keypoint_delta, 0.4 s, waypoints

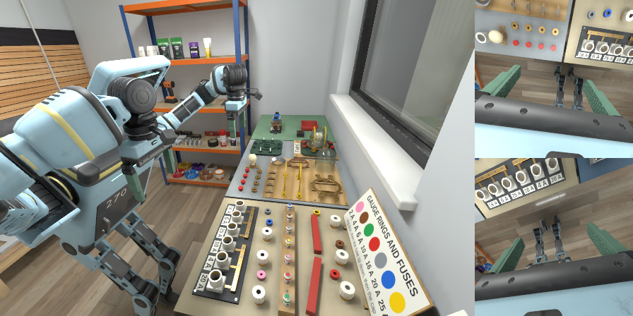R -217 287 441, 0 100 0, -33 0 -95, 110. L -14 304 816, 0 100 0, -32 0 -95, 110. Base. Camera 1461, -3 47 88, 100 6 0

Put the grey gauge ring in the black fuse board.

R502500501499501500499500500 L501501501501499500501500500 B518511593
